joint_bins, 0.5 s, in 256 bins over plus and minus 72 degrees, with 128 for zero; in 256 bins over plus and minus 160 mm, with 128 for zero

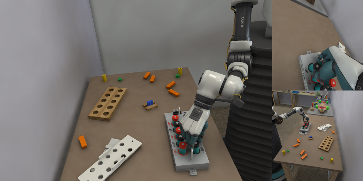R joints 21 -7 85 -16 -71 16, 553 -212 70, -3 0 -100, 97 -26 -3, 20, tips 15 22 125, 15 71 126, 6 43 71, -10 41 62, -21 39 56. Torso joints 411. Base. Camera 1097 -84 667, -70 -45 -55, -48 87 -10

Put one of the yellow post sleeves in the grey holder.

131 135 136 134 117 128 54 128 128 128 128 128 128 128 128 129 128 128 129 127 128 131 128 128 128 128
